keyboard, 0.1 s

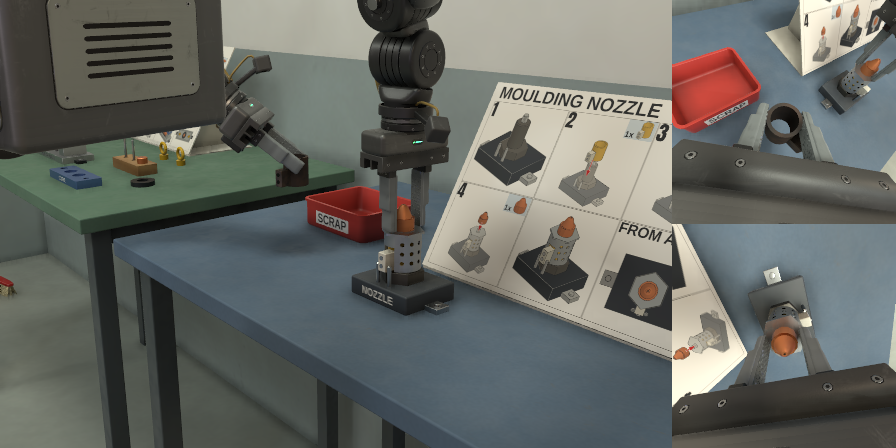R 88 286 984, 0 100 0, -82 0 -57, 38. L -61 247 1172, 78 62 -9, -12 0 -99, 38. Base. Camera 395, 0 28 96, 100 1 0

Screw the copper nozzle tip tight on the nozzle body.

R> s1 q2 L> x38
